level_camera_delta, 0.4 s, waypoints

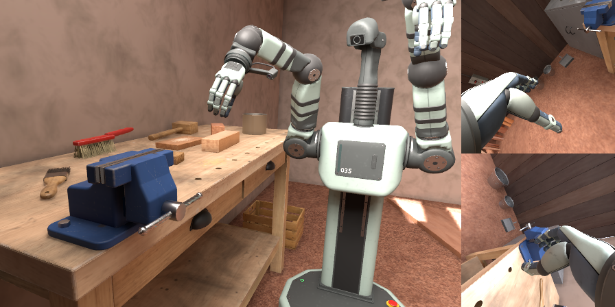R -14 52 666, -28 96 -8, -17 -13 -98, 47, tips 13 12 105, 18 70 106, 3 73 105, -10 72 102. L 347 -76 572, 0 100 0, 41 0 91, 81, tips 13 10 103, 18 -89 104, 3 -90 105, -11 -90 102. Camera 1116, 0 21 98, 100 -2 0

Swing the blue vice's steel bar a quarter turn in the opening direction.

R488536431495480526504t500496500i500500500m500498500r500499500 L499500500
